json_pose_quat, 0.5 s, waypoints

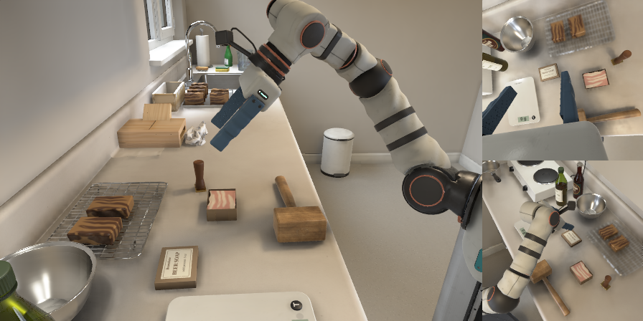R 393 -453 248, 51 -44 -74, -65 -76 0, 96. Camera 774 -11 433, -64 -65 -41, -71 70 -1
{"arm": {"position": [0.393, -0.453, 0.248], "rotation": [0.127, 0.874, -0.326, 0.337], "gripper": 0.096}}

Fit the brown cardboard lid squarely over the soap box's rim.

{"arm": {"position": [0.392, -0.453, 0.127]}}
